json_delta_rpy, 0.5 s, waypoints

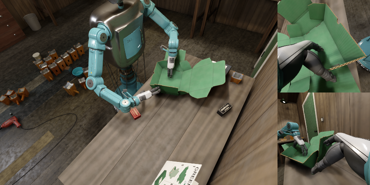R 449 -227 910, -18 85 -49, 81 41 42, 96, tips 15 -11 123, 21 103 125, 4 105 126. L 413 78 840, -22 27 -94, -53 78 35, 96, tips 15 12 123, 21 -105 124, 4 -115 124. Base. Camera 876 -799 1804, -43 45 -79, 79 60 -9

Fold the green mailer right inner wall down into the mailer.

{"right": {"position": {"x": 0.0, "y": -0.1, "z": 0.0}, "rotation": {"roll": 0.0, "pitch": 0.1, "yaw": 0.0}, "grip": 0.99, "thumb": {"thumb_x": 0.1, "thumb_y": -0.1, "thumb_z": 0.0}, "index": {"index_x": 0.1, "index_y": 1.6, "index_z": -0.2}, "middle": {"middle_x": 0.0, "middle_y": 0.2, "middle_z": 0.0}}, "left": {"position": {"x": -4.2, "y": 2.8, "z": -9.7}, "rotation": {"roll": 1.7, "pitch": 2.3, "yaw": -0.4}, "thumb": {"thumb_x": 0.2, "thumb_y": -0.2, "thumb_z": 0.1}, "index": {"index_x": 0.3, "index_y": -0.3, "index_z": 0.0}, "middle": {"middle_x": 2.9, "middle_y": 5.8, "middle_z": 2.0}}}
